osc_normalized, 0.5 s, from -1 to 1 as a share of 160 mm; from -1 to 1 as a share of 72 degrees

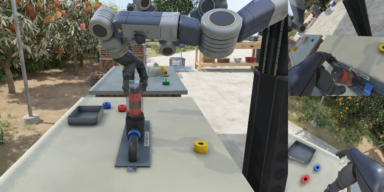R 488 -349 294, 0 0 -100, 87 -50 0, 96, tips 15 -12 123, 23 106 124, 6 106 125, -10 40 66, -21 39 60. L 514 5 184, 0 0 -100, 80 60 0, 68, tips 15 -5 125, 24 -88 126, 6 -88 125, -10 -40 66, -21 -39 60. Base. Camera 717 707 369, -31 -91 -27, -95 32 -1

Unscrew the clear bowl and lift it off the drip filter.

[0.000, 0.000, 0.000, 0.000, 0.000, 0.000, -1.00, 0.000, 0.000, 0.000, 0.000, 0.000, 0.000, 0.000, 0.000, 0.000, 0.000, 0.000, 0.000, 0.000, 0.000, 0.000, 0.003, -0.009, -0.003, 0.001, 0.001, 0.010, -0.25, 0.000, -0.023, 0.000, 0.000, 0.026, 0.000, 0.000, 0.033, 0.000, 0.000, 0.000, 0.000, 0.000, 0.000, 0.000, 0.000, 0.000, 0.000]
